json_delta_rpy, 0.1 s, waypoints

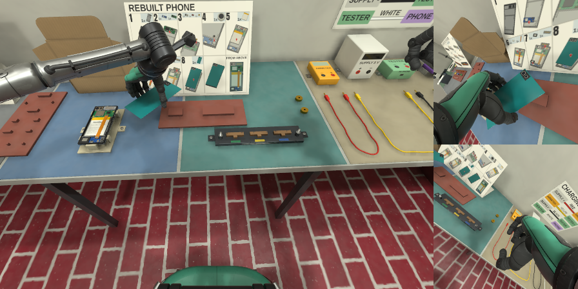R 434 -358 290, -1 0 -100, 98 17 -1, 24, tips 17 20 106, 16 73 108, 6 44 74, -10 40 66, -21 39 59. L 608 189 108, 0 2 -100, -65 -76 -1, 71, tips 15 -4 124, 21 -91 126, 4 -90 125, -13 -90 121, -28 -87 109. Base. Head 0 45. Camera 140 0 493, 60 0 -80, 0 -100 0

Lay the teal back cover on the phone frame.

{"right": {"position": {"x": 0.4, "y": 0.4, "z": -0.1}, "thumb": {"thumb_x": 0.0, "thumb_y": 0.1, "thumb_z": 0.0}, "index": {"index_x": 0.1, "index_y": 0.6, "index_z": -0.1}, "middle": {"middle_x": 0.0, "middle_y": 0.1, "middle_z": -0.8}, "ring": {"ring_x": -0.1, "ring_y": 0.0, "ring_z": -0.3}, "little": {"little_x": 0.3, "little_y": 0.0, "little_z": 0.0}}, "left": {"position": {"x": -4.8, "y": 28.9, "z": -0.7}, "rotation": {"roll": 0.6, "pitch": 0.4, "yaw": 6.2}, "grip": 0.59, "thumb": {"thumb_x": 0.0, "thumb_y": -9.2, "thumb_z": -0.1}, "index": {"index_x": 0.0, "index_y": 4.0, "index_z": 0.3}, "middle": {"middle_x": 0.1, "middle_y": 1.8, "middle_z": 0.1}, "ring": {"ring_x": 0.7, "ring_y": 2.5, "ring_z": 0.1}, "little": {"little_x": 0.1, "little_y": 1.1, "little_z": -0.1}}, "base": {"forward": 0.0, "left": 0.5, "turn_left": 0.0}, "head": {"pan": 0.0, "tilt": -0.1}}
